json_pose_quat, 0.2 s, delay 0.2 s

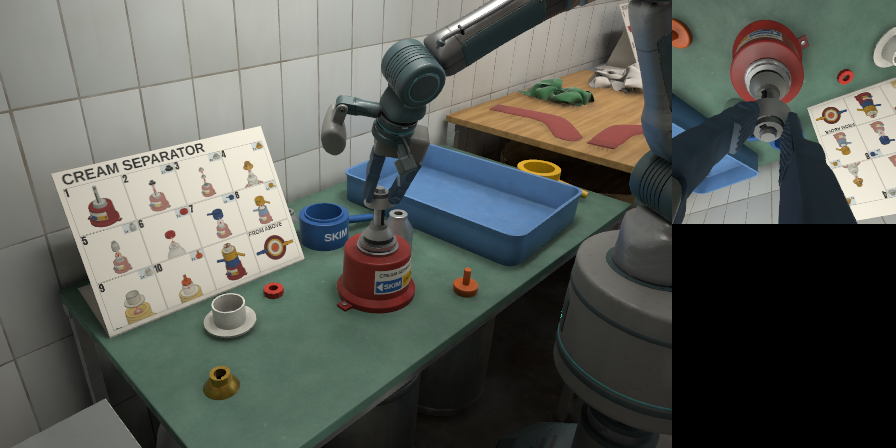R 485 327 220, 33 -16 -93, 80 58 19, 28. Base. Camera 36 1102 637, 50 -73 -47, -83 -56 0
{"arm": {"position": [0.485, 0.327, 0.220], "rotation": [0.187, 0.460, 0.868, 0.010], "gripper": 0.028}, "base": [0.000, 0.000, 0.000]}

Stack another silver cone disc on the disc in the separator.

{"arm": {"position": [0.485, 0.327, 0.183], "rotation": [0.187, 0.460, 0.868, 0.008], "gripper": 0.019}}
